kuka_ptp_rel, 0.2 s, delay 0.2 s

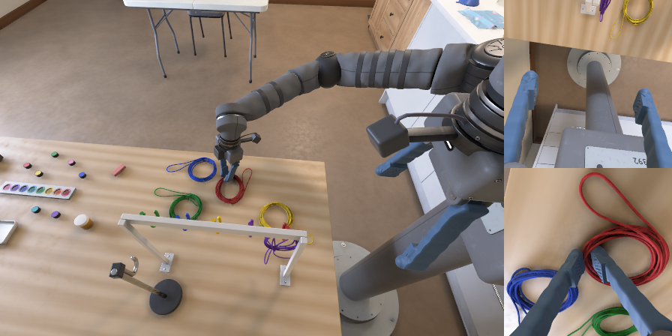R joints 70 29 -81 72 -133 89 -24, 651 -166 16, 12 10 -99, -65 76 0, 10. L joints 118 38 -75 124 -99 128 -133, 319 119 406, 0 0 -100, 0 -100 0, 124. Camera 506 287 707, 7 -58 -81, -99 -12 0

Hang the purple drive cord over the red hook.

R: PTP_REL {A1 0.06, A2 1.68, A3 -0.06, A4 0.69, A5 -0.88, A6 2.46, A7 5.82}
